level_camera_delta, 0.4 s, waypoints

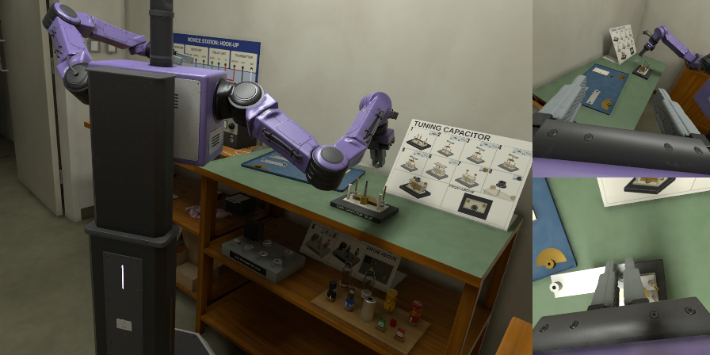R 405 356 1297, 29 90 32, 78 -4 -62, 13. L -309 118 1662, 95 19 -24, -24 0 -97, 94. Base. Camera 511, 3 32 95, 100 -9 0

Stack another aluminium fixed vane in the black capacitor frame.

R519520435498503499487 L500500500 B500500500
